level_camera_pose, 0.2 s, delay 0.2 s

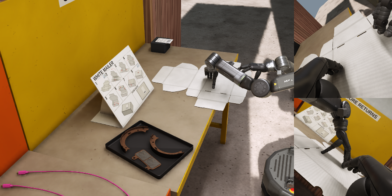R 539 980 1776, -58 81 8, -81 -58 11, 96, tips 15 -12 123, 21 106 124, 4 106 125, -13 107 122, -28 104 102. L 351 995 1783, 0 100 3, -13 3 -99, 96, tips 15 13 122, 21 -106 124, 4 -106 125, -13 -107 122, -28 -104 102. Base. Camera 1810, -3 52 85, 100 5 0
R635745694442581508419442511096t500500500i500500500m500500500r500500500l500500500 L588749696500600503487503401096t500500500i500500500m500500500r500500500l500500500 B500500500

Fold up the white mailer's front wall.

R628742696428569510432428509095 L588752695500600502487502401096t500499501m500499501
